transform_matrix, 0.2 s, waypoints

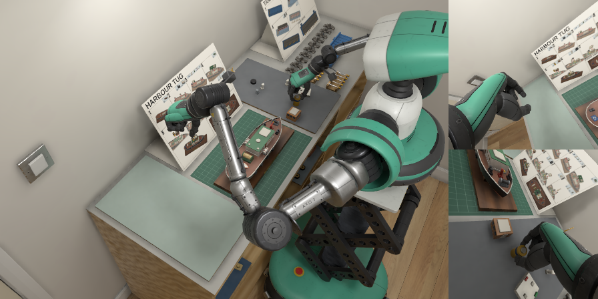R 388 -268 46, 0 0 -100, 71 70 0, 14, tips 15 25 125, 15 64 126, 6 44 74, -10 41 65, -21 39 59. L 473 354 365, -1 -1 -100, -100 0 1, 9, tips 15 -30 124, 15 -64 125, 6 -43 74, -10 -40 66, -22 -39 59. Base. Camera -7 900 1155, 35 -53 -77, -84 -55 0
right matrix: -0.703 0.711 -0.001 0.388 0.711 0.703 0.002 -0.268 0.003 0.001 -1.000 0.046; gripper: 0.014; thumb: 0.015 0.025 0.125; index: 0.015 0.064 0.126; middle: 0.006 0.044 0.074; ring: -0.010 0.041 0.065; little: -0.021 0.039 0.059
left matrix: 0.004 -1.000 -0.006 0.473 -1.000 -0.004 -0.008 0.354 0.008 0.007 -1.000 0.365; gripper: 0.009; thumb: 0.015 -0.030 0.124; index: 0.015 -0.064 0.125; middle: 0.006 -0.043 0.074; ring: -0.010 -0.040 0.066; little: -0.022 -0.039 0.059
base: 0.000 0.000 0.000

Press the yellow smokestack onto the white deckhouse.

right matrix: -0.703 0.711 -0.001 0.388 0.711 0.703 0.002 -0.268 0.003 0.001 -1.000 0.047; gripper: 0.000; thumb: 0.015 0.030 0.124; index: 0.016 0.060 0.125; middle: 0.006 0.043 0.073
left thumb: 0.015 -0.029 0.125; index: 0.015 -0.065 0.125; ring: -0.010 -0.040 0.065; little: -0.021 -0.039 0.059
